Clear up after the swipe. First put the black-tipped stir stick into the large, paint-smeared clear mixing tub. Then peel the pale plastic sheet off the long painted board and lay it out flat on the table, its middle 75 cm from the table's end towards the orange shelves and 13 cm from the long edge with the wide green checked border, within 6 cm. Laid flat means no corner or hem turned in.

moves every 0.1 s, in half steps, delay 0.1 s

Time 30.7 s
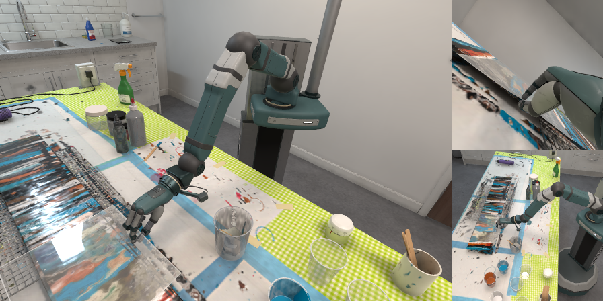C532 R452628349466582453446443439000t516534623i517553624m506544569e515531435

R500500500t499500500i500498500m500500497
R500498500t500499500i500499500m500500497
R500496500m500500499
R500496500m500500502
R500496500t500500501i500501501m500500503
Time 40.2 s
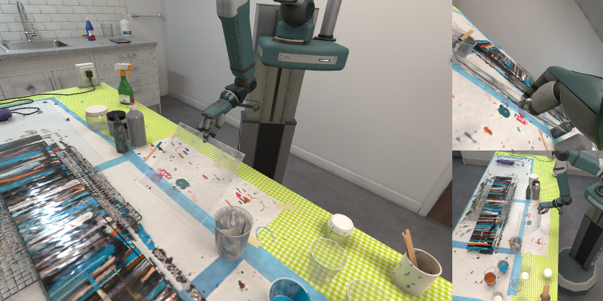C532 R494602426473593475431464437000t515535624i517550625m506544568e504479440

R552572543
R552568543501498502500
R553564542
R550558539500498500500
R548556538
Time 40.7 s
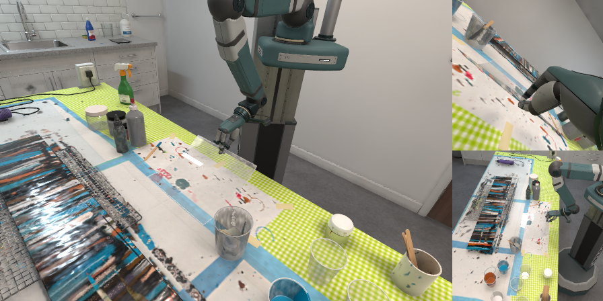C532 R507619437473593475432463436000t515535624i517550625m506544568e502507437

R545550537501498497500
R544542533
R539534531501498497500
R535528528
R532522525501498497500
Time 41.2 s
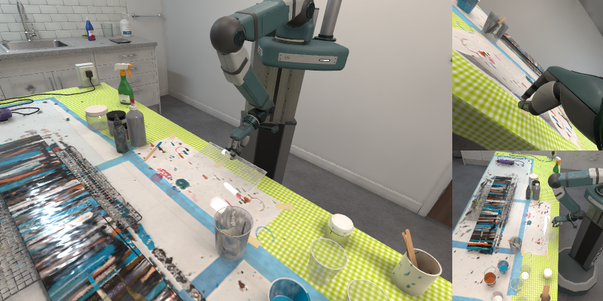C532 R518629446475594475432465435000t515535624i517551625m506544568e504525438

R526518520
R515510514
R506504506502500499500
hold
hold
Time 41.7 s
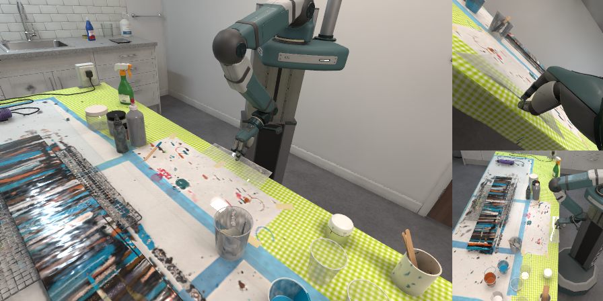C532 R521632449475594476433466434000t515534624i517551625m506544568e506530439

hold
Rt500499500i500504501m500500501
Rt500489500i499517501m500500504
Rt500483500i498525500m500500506
Rt500483500i499525499
Rt500490500i499515499
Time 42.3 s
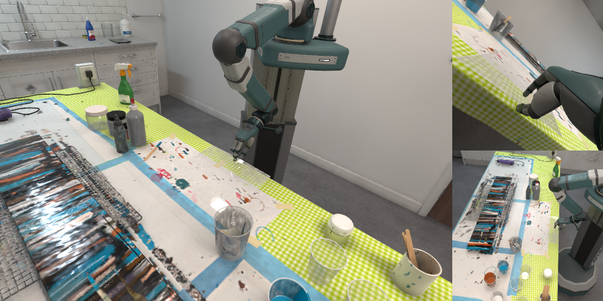C532 R521632449476594476433466434023t515520624i515572626m507544573e506530439

hold
Ri500501500
hold
Ri500499500
R500498500
R500486500
R500474500
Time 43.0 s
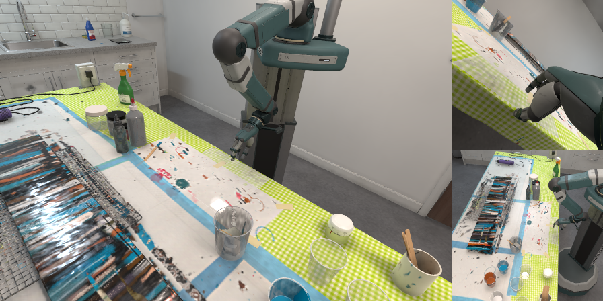C532 R521631449476594476433466434030t515516624i515577625m506544574e505529439

R493462492498500501500
R482458481
R466458463497498503500
R453458451496498506500
R448458444496498506500
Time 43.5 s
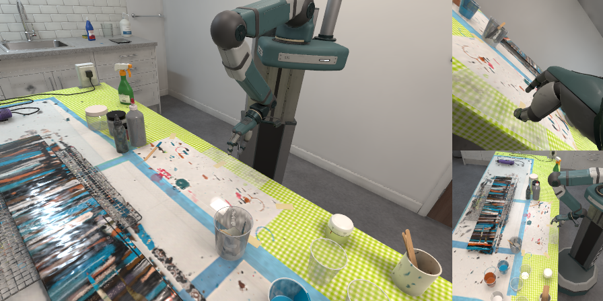C532 R515620442474593474434463435030t515516624i515577625m506544574e504515436

R447456442495498504500
R447454442497498503500
R446452443497498503500
R445450441497500503500
R445450441497500503500
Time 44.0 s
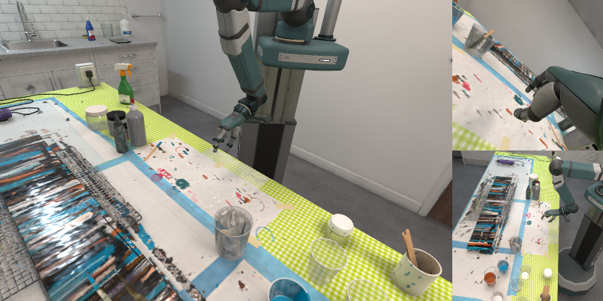C532 R500607425471591471436459435030t515516624i515577625m506544574e505492436

R445450441497500503500
R448452444497500503500
R458460453
R468470465499500503500
R482484481
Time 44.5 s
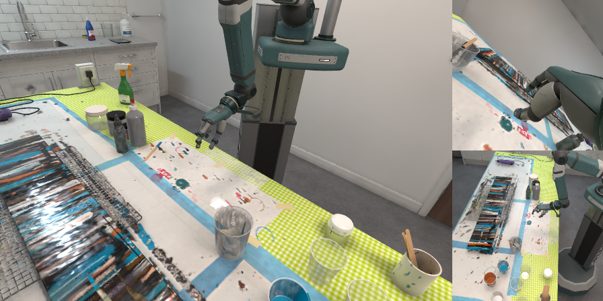C532 R489598414470590469437457436030t515516624i515577625m506544574e508476438

R494494494
R500500500500500500500
hold
hold
hold
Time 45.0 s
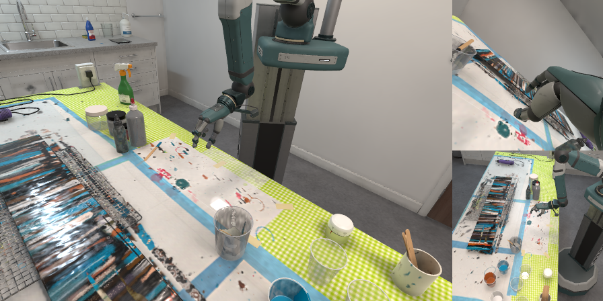C532 R489597413469590469437456436030t515516624i515577625m506544574e508475438

hold
hold
hold
hold
hold
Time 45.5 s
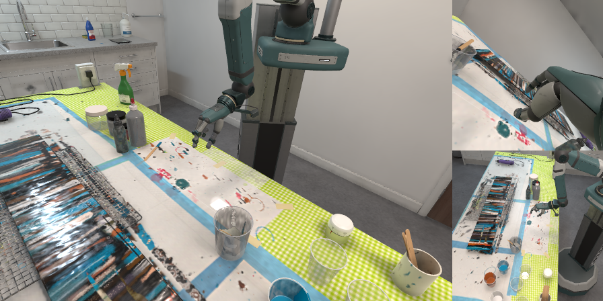C532 R489597413469590469437456436030t515516624i515577625m506544574e508475438

done
